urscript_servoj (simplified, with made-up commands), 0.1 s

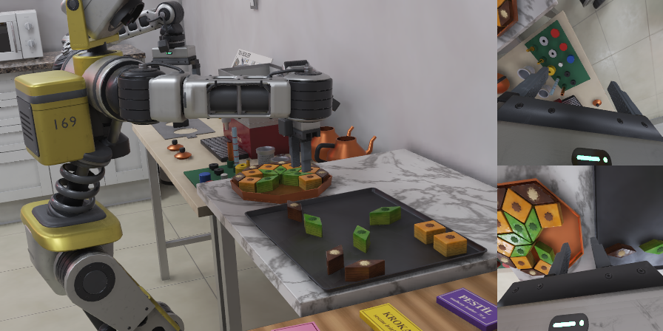R joints 86 39 -89 103 -93 89 69, 436 -144 87, 0 0 -100, -8 -100 0, 38. L joints 111 74 -91 122 -74 104 -94, 339 301 220, 0 0 -100, -59 81 0, 110. Torso joints 365. Base. Camera -363 -1350 528, 46 84 -29, 86 -50 -7
right: servoj([1.5016, 0.6861, -1.5564, 1.8050, -1.6299, 1.5517, 1.1958])
right: rq_move(167)
left: servoj([1.9448, 1.2866, -1.5812, 2.1271, -1.2916, 1.8065, -1.6360])
left: rq_move(0)
set_torso([0.365])
set_base([0.000, 0.000, 0.0000])

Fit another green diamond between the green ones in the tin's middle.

right: servoj([1.4981, 0.8107, -1.5478, 1.7862, -1.6262, 1.5490, 0.9863])
left: servoj([1.9458, 1.2858, -1.5806, 2.1258, -1.2914, 1.8070, -1.6361])
set_base([0.000, 0.000, -0.0003])
